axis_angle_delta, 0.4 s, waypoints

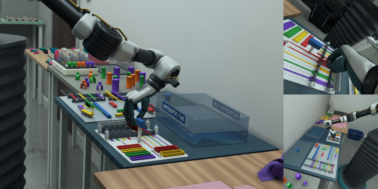R 192 -526 42, -6 8 -100, -63 77 10, 0, tips 15 39 124, 24 52 125, 6 54 125, -10 43 56, -22 42 51. Base. Camera -1330 -982 542, 93 27 -24, 29 -96 6

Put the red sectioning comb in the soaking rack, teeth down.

position: 0.1 0.1 -1.1; rotation: 0.42 0.29 0.86 2.8; thumb: 0.1 1.1 -0.4; index: -0.2 -0.6 -0.2; middle: 0.0 -0.5 -0.3; ring: 0.0 -0.1 0.0; little: 0.1 -0.1 0.1
base: 0.0 0.0 0.0
